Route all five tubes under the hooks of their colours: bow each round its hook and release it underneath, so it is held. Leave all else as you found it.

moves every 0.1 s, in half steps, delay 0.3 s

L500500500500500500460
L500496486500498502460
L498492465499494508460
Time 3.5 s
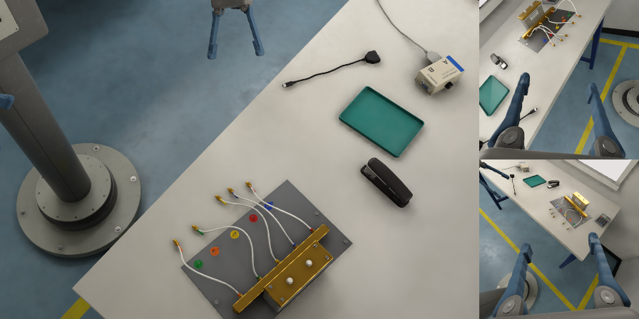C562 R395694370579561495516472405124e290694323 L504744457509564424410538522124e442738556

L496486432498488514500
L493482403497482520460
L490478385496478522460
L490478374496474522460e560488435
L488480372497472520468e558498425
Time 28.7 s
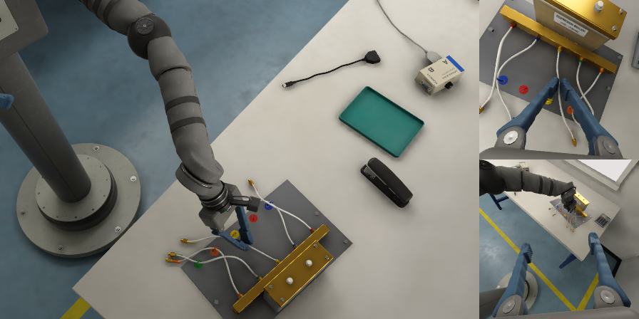C562 R395693370579561495516472405124e289694323 L512776339544584468449494414002e456704437

L514512511491502480500
L517506519
L520502524
L520502526500500498500
L519496522505500507500
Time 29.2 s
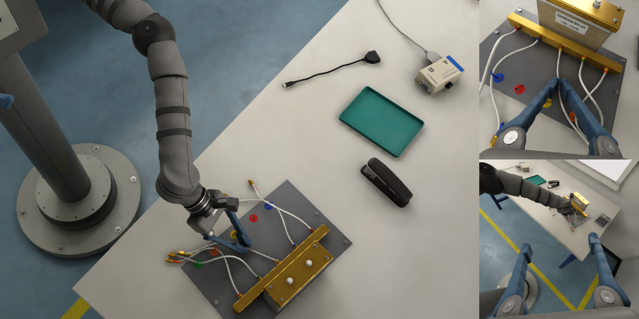C562 R395693370579561495516472405124e289694323 L511780339560571465450499413002e459705440

L516488515509500516500
L513484508516500525500
L510484502519500530500
L504490499514502523500
hold
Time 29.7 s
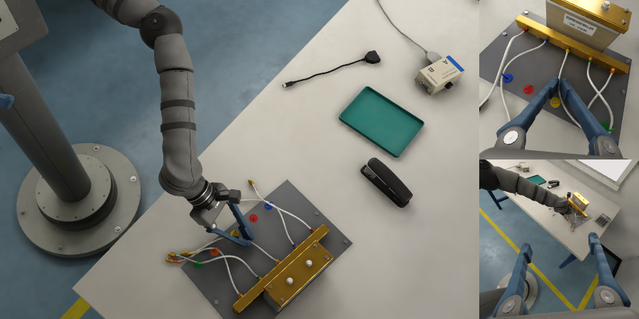C562 R395694370579561495516472405124e289694323 L514780344558574466451499413002e461703443

hold
L505500497
hold
hold
hold
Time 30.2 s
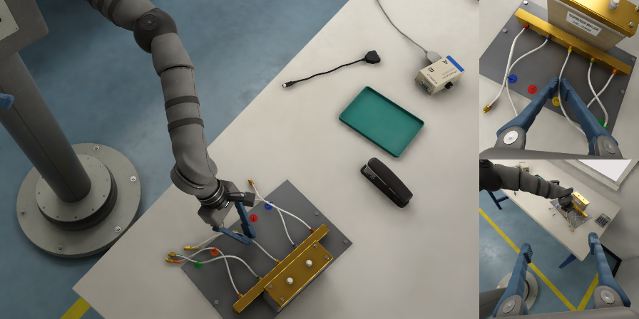C562 R395694370579561495516472405124e290694323 L514778344548583472450499413002e458703439

hold
L501502494499502496500
L496502489495502491500
L491504482491504482500
L489506480486506475500
L493512483484506473500
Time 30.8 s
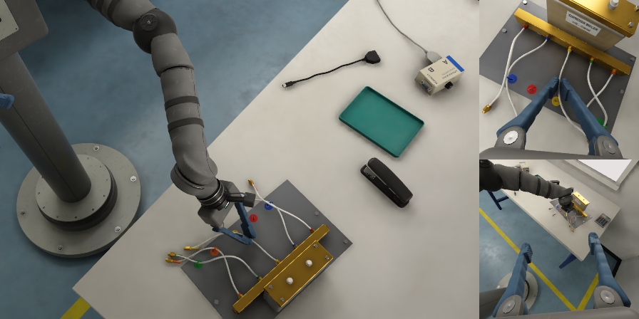C562 R395694370579561495516472405124e289694323 L514778344549583472450500413002e458703439

L494516487482508473500
L499516492484506475500e508510512
L503514494487506480500
L507510505492504486500
L515506517
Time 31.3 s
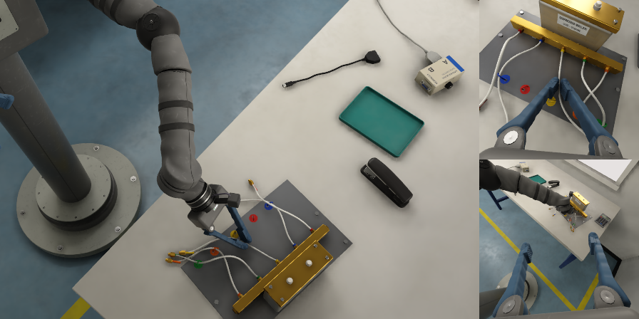C562 R395694370579561495516472405124e289694323 L511779341560571463448500415002e460704442

L522506524498502498500
L525504529
L524500525505500505500
L519494518508500510500
L514488511513500519500
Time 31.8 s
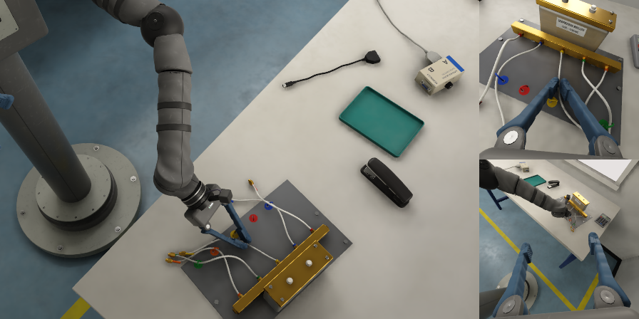C562 R395694370579561495516472405124e289694323 L513780342564564459446500416002e463704446

L509484506516502523500
L508486503513502520500
hold
L504498499503502505500
hold
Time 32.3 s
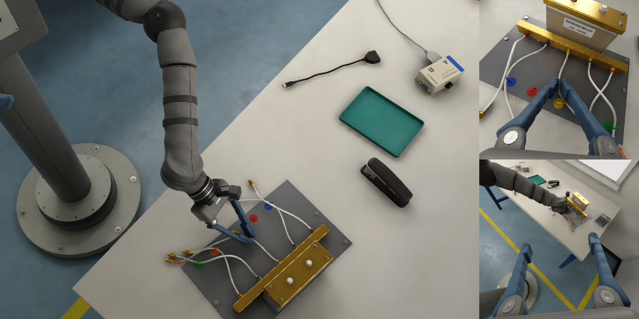C562 R395694370579561495516472405124e290694323 L514778345558573463447500415002e463701445

hold
L504500499
L504500499500500500518
L504498499
L504496499500502500500
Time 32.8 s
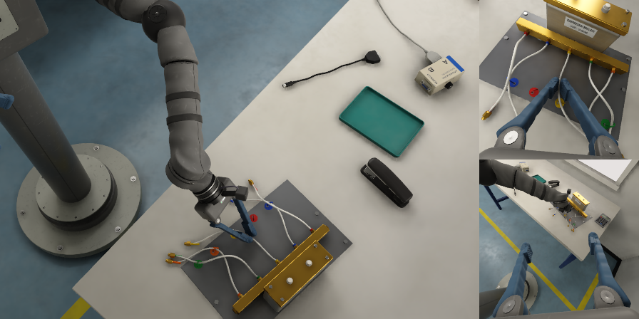C562 R395694370579561495516472405124e289694323 L515778345555575465446500416002e463701445

L504484503499506504500
L504470513498514510500
L508462522497522516500
L517466529497530520500
L524476535498534524500
L530484538497536526500
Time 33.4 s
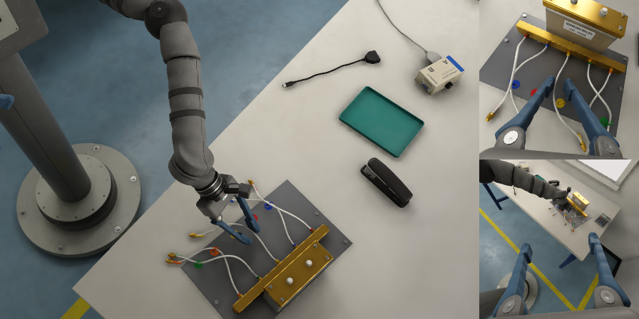C562 R395694370579561495516472405124e289694323 L515774346550577461442497419020e466698449

L530494538497536526500
L528504537497536526500
L522514534498532522500
L517520529499528518500
L508524522500522514500
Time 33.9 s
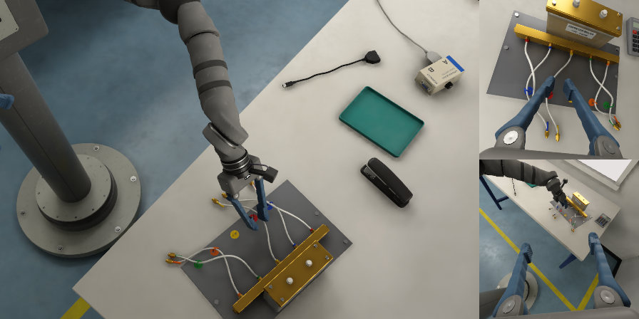C562 R395694370579561495516472405124e289694323 L520771353527583452426485434020e471700460

L504522513500516510500
L501518506
hold
hold
hold
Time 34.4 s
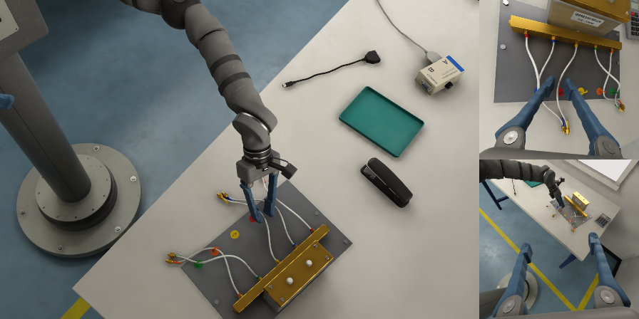C562 R395694370579561495516472405124e289694323 L523775357511585448419477445020e471705460

hold
L500500500500500500480
hold
hold
hold
hold
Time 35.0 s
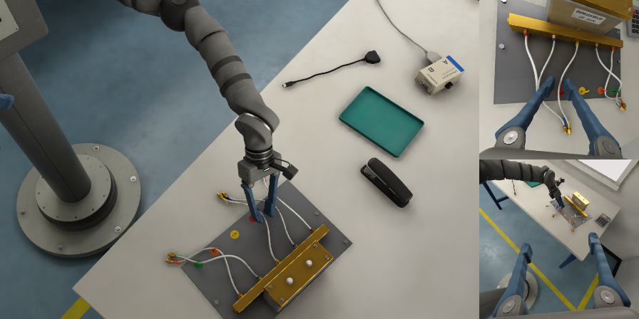C562 R395694370579561495516472405124e289694323 L523776358510585448419477446020e470705460

hold
hold
hold
L490498498500498510500
L479494494499496520500
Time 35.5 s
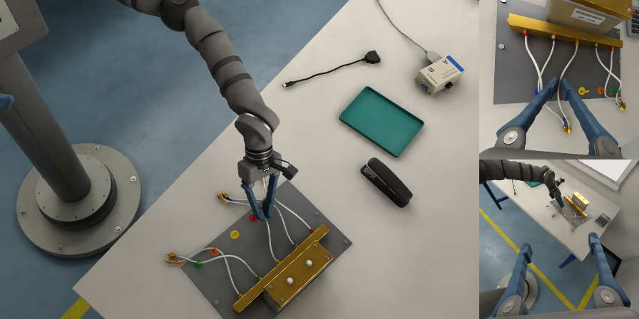C562 R395694370579561495516472405124e289694323 L523776357510585448419477446002e470705460

L466490488496494532500
L455486478493494537500
L447488464493494531500
L444492448492496521500
L449496432493498507500
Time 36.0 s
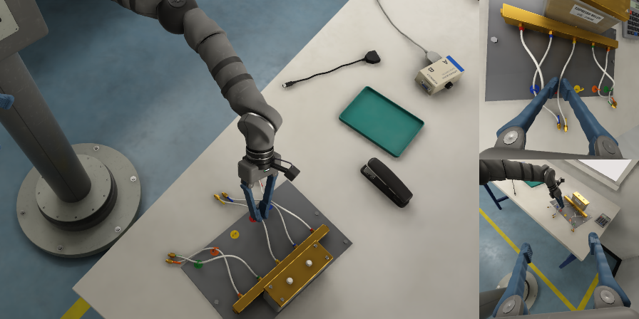C562 R395694370579561495516472405124e290694323 L519775356500585447424466444002e469706457

L457502419491502494500
L467506413491502484500
L476510415490504474500
L485516432492506466500
L494522452497508459500
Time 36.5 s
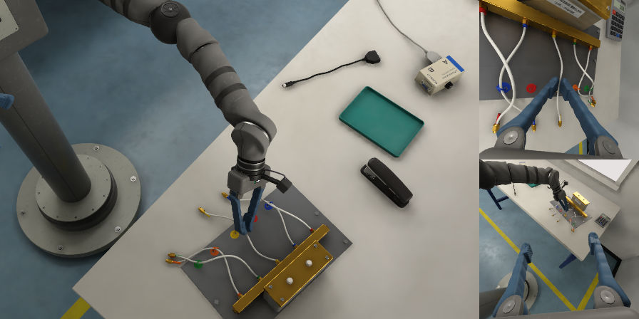C562 R395694370579561495516472405124e289694323 L508774344495582443427458446002e465708449

L501528474502510454500
L506532487504510454500
L509530497500506464500
L510526504494504475500
L514516515
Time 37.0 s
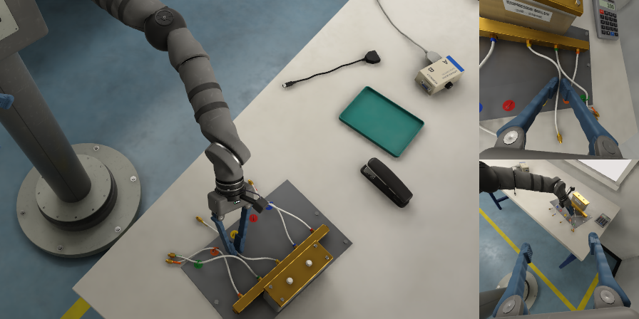C562 R395694370579561495516472405124e289694323 L505778335512580442416477451003e463708447

L520508526495500493500
L525504533
L528504535
L523498528504500501500
L521490520510500504500
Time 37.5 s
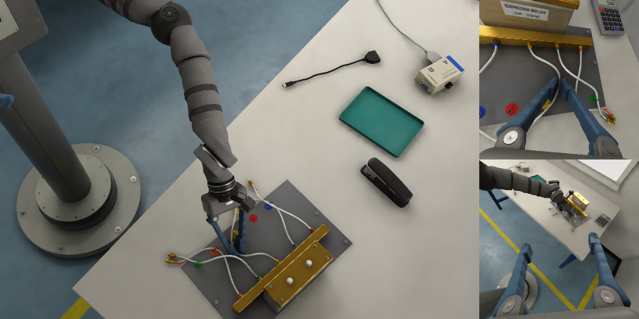C562 R395694370579561495516472405124e289694323 L507780337520577439413485453003e467709453

L515484509515502507500
L512478502521502510500
L509482497
L508490499511502504500
hold
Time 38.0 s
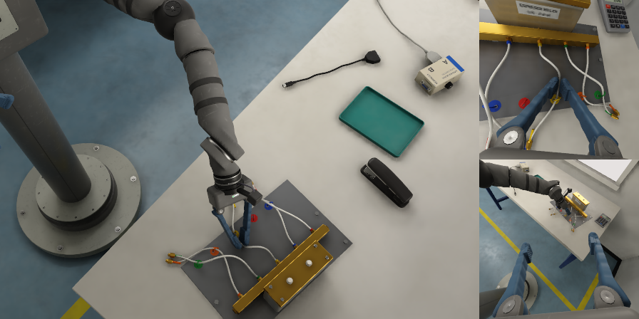C562 R395694370579561495516472405124e290694323 L509779341516581444413485453003e467707452

hold
hold
hold
hold
L510496504500498498523
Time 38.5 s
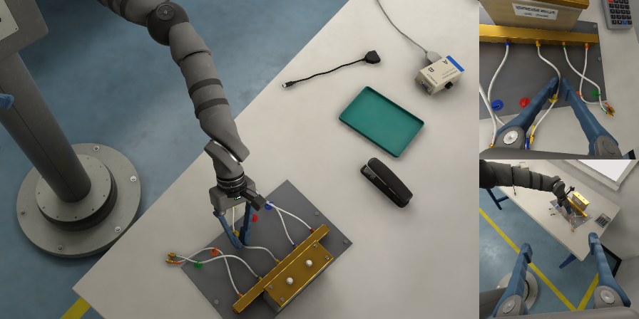C562 R395694370579561495516472405124e290694323 L508777340514584447413485453003e465706449

L511490508
L513472520501490494500
L514454535503484492500
L520442548504474489500
L528442562506466487500e528424548
L544450573506462487500e522428547
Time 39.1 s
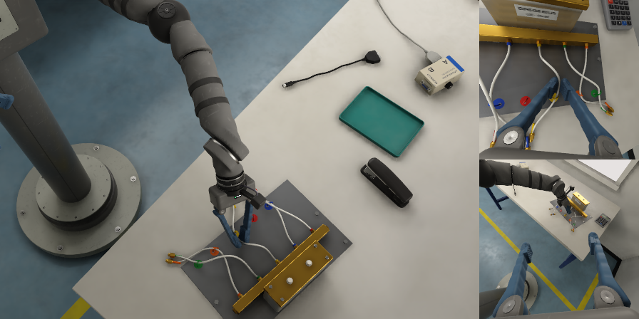C562 R395694370579561495516472405124e290694323 L510775342517584448414486450020e467702452

L557458583508462487500
L561472582508466489500
L561488572508470491500
L551510547505480493500
L539526523
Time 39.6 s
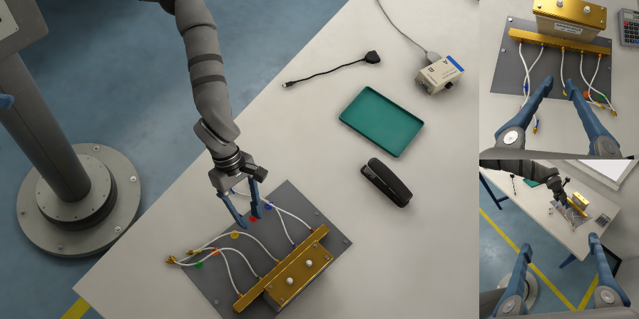C562 R395694370579561495516472405124e289694323 L517765355535583457427495432026e472689462

L525528506
L514524498
L507514495500498500500
L503506496
hold
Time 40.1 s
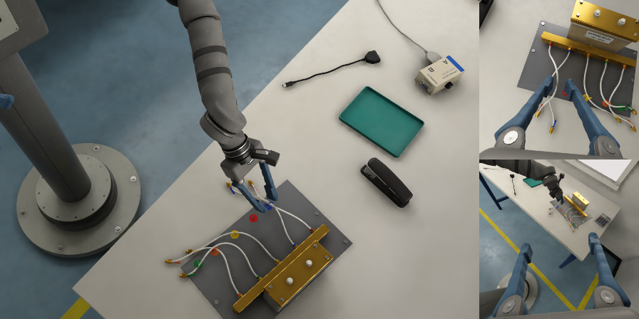C562 R395694370579561495516472405124e289694323 L525768362542583463435500424026e472691462

hold
hold
L500500500500500500474
hold
hold
hold
